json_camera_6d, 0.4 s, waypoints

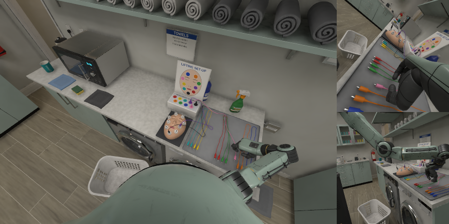R 446 256 868, 3 51 86, -76 -54 35, 7, tips 22 37 129, 24 75 131, 8 52 90, -13 48 80. Base. Camera 911, 0 -61 -80
{"arm": {"position": [0.446, 0.256, 0.868], "rotation": [-0.648, 0.663, -0.374, -0.761, -0.545, 0.353], "gripper": 0.007, "thumb": [0.022, 0.037, 0.129], "index": [0.024, 0.075, 0.131], "middle": [0.008, 0.052, 0.090], "ring": [-0.013, 0.048, 0.080]}, "base": [0.000, 0.000, 0.000]}

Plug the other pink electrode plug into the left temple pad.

{"arm": {"position": [0.448, 0.257, 0.879], "rotation": [-0.520, 0.743, -0.422, -0.853, -0.436, 0.286], "gripper": 0.007, "thumb": [0.022, 0.037, 0.129], "index": [0.023, 0.075, 0.131], "middle": [0.008, 0.052, 0.090], "ring": [-0.013, 0.048, 0.079]}, "base": [0.000, 0.000, 0.000]}
